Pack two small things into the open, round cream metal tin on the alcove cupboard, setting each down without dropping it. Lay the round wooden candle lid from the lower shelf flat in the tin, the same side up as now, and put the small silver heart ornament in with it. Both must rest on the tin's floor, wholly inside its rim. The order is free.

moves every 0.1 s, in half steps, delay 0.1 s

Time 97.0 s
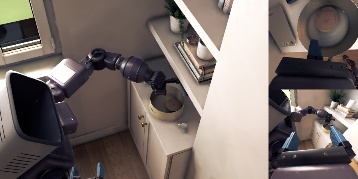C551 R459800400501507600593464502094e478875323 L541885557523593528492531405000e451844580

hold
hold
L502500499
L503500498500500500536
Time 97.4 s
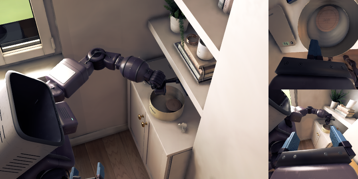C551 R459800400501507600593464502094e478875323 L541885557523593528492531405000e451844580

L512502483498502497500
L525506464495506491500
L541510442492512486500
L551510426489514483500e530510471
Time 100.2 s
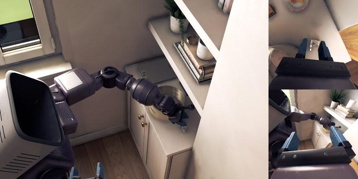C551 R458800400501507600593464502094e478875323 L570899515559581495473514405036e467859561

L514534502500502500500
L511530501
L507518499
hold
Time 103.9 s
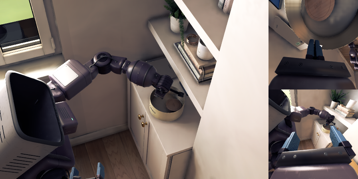C551 R459800400501507600593464502094e478875323 L540887555500593537445531422003e460842571

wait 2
L505516506
L510536513e503510498
L511558514
L507564509
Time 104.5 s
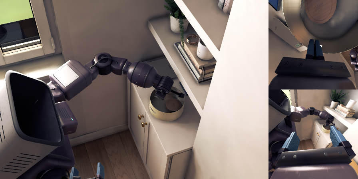C551 R459800400501508600593464502094e478875323 L541892557500593537445531422003e460843571

L504566505499500498500
L501562502
L500548500
L499532498
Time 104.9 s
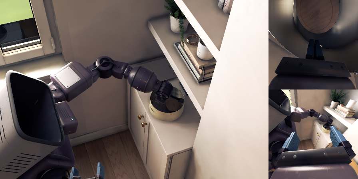C551 R459800400501508600593464502094e478875323 L542906558500593536446530422003e461849570

L502522499
L500520500
hold
L500502500
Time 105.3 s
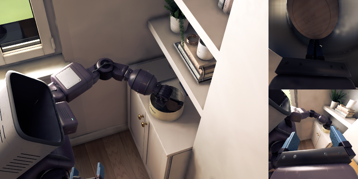C551 R459800400501508600593464502094e478875323 L542911557500593536446530422003e461852570

hold
hold
L500502500
L500502500500500500521
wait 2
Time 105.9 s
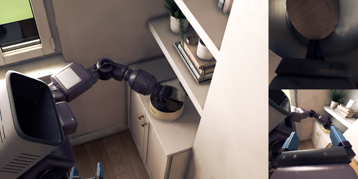C551 R459800400501507600593464502094e478875323 L542911557500593536446531422003e461853570

hold
hold
hold
L500496500
L498478497
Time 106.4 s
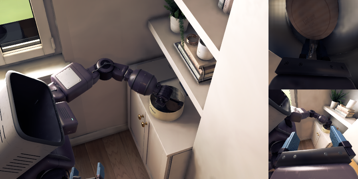C551 R459800400501507600593464502094e478875323 L542911557500593536446531422024e461853570

L496452495
L496422495
L492406493500500500540
L475404492500500500540
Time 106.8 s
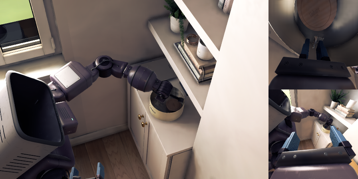C551 R459800400501507600593464502094e478875323 L541899557501593536446531422024e461848571

L453410486500500500540
L432426482500500500540
L424444479500500503540e457464536
L434462481500500503536e462472530
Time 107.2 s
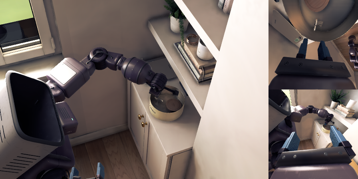C551 R459800400501507600593464502094e478875323 L530881554501593537446531422041e454839576

L452474487
L474488493
hold
hold
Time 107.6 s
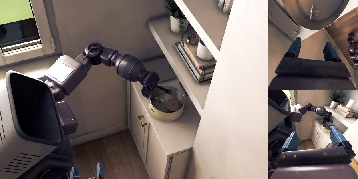C551 R459800400501507600593464502094e478875323 L522877551500593537445531422070e448835581

hold
hold
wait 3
L500500497
hold
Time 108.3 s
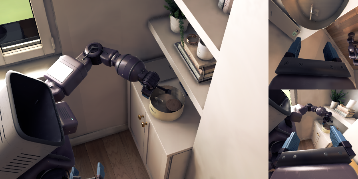C551 R459800400501507600593464502094e478875323 L522877551500593537445531422070e449835581

L502500499
hold
hold
hold
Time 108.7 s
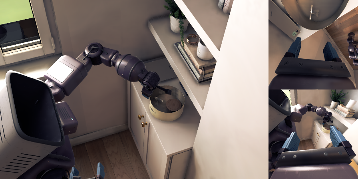C551 R459800400501507600593464502094e478875323 L522877551500593537445531422070e449835581

hold
hold
hold
hold
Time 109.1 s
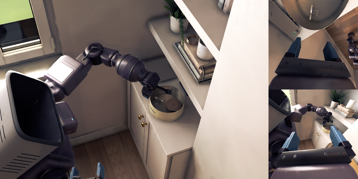C551 R459800400501507600593464502094e478875323 L522877551500593537445531422070e449835581

done
